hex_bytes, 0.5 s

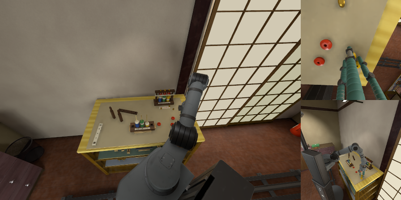R 303 838 596, 0 100 0, 51 0 86, 48. Base. Camera 866, 0 70 71, 100 0 0

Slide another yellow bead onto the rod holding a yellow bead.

80280180A80C7F8807FF2800800800
